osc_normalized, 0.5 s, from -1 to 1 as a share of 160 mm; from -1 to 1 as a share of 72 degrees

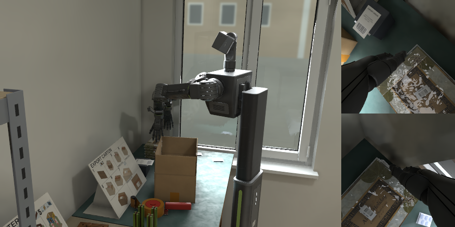R 609 -181 991, -20 61 -76, 24 -72 -65, 32, tips 58 73 73, 28 114 88, 4 122 93, -18 115 89, -39 96 78. L 565 -50 991, 20 -61 -77, 24 -73 64, 31, tips 58 -74 73, 28 -114 88, 5 -121 93, -18 -116 87, -40 -97 76. Base. Camera -684 1707 1714, 53 -81 -26, -83 -55 2

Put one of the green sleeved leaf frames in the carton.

[-0.004, 0.081, -0.237, -0.005, -0.003, 0.010, 0.25, 0.011, -0.007, -0.001, 0.000, -0.007, 0.000, 0.006, 0.000, 0.000, 0.001, 0.000, 0.008, -0.001, 0.007, -0.002, 0.034, -0.066, -0.239, 0.000, 0.000, 0.008, 0.23, -0.001, 0.005, 0.000, -0.001, 0.001, 0.001, 0.000, -0.001, -0.001, 0.000, 0.014, 0.010, 0.009, 0.010, 0.009, 0.000, 0.000, 0.000]
